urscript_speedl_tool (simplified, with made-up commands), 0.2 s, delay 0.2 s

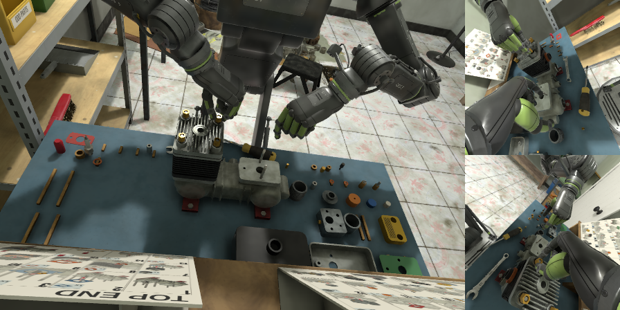R 50 437 496, -1 100 0, 100 1 0, 1, tips 15 35 124, 16 57 126, 7 44 66, -10 41 58, -21 40 53. L 234 481 519, 0 100 1, 95 0 30, 39, tips 15 -10 124, 15 -84 125, 7 -43 74, -10 -40 66, -21 -39 60. Base. Camera 662, 13 74 66, 98 -18 0

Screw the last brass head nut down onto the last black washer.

right: speedl(in_tool([0.003, 0.001, 0.000, 0.01, 0.01, 1.29]), a=5)
right: rq_move(255)
right: set_thumb([0.000, 0.000, 0.000])
right: set_index([0.000, 0.000, 0.000])
right: set_middle([0.000, 0.006, -0.007])
right: set_ring([0.000, 0.003, -0.005])
right: set_little([-0.002, 0.005, -0.005])
left: speedl(in_tool([0.000, 0.000, 0.000, 0.00, 0.00, 0.00]), a=5)
left: rq_move(151)
left: set_thumb([0.000, 0.000, 0.000])
left: set_index([0.000, 0.000, 0.000])
left: set_middle([0.000, 0.000, 0.000])
left: set_ring([0.000, 0.000, 0.000])
left: set_little([0.000, 0.000, 0.000])
set_base([0.000, 0.000, 0.00])
